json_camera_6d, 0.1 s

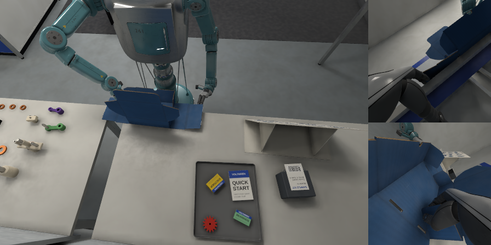R -276 -42 1098, -3 71 70, 95 23 -19, 0, tips 19 47 121, 21 59 125, 5 55 123. L 93 -81 1174, -26 96 3, 17 2 98, 96, tips 15 12 123, 21 -106 124, 4 -106 126. Base. Camera 1791, -5 -44 -90
{"right": {"position": [-0.276, -0.042, 1.098], "rotation": [0.300, -0.666, 0.683, 0.954, 0.230, -0.194], "gripper": 0.000, "thumb": [0.019, 0.047, 0.121], "index": [0.021, 0.059, 0.125], "middle": [0.005, 0.055, 0.123]}, "left": {"position": [0.093, -0.081, 1.174], "rotation": [-0.949, -0.265, 0.171, 0.173, 0.016, 0.985], "gripper": 0.096, "thumb": [0.015, 0.012, 0.123], "index": [0.021, -0.106, 0.124], "middle": [0.004, -0.106, 0.126]}, "base": [0.000, 0.000, 0.000]}

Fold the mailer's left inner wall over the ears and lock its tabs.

{"right": {"position": [-0.281, -0.035, 1.114], "rotation": [0.296, -0.674, 0.677, 0.954, 0.243, -0.175], "gripper": 0.000, "thumb": [0.017, 0.060, 0.114], "index": [0.020, 0.043, 0.118], "middle": [0.005, 0.052, 0.121]}, "left": {"position": [0.084, -0.098, 1.141], "rotation": [-0.947, -0.307, 0.100, 0.115, -0.031, 0.993], "gripper": 0.096, "thumb": [0.015, 0.012, 0.123], "index": [0.021, -0.106, 0.124], "middle": [0.004, -0.106, 0.125]}, "base": [0.000, 0.000, 0.000]}
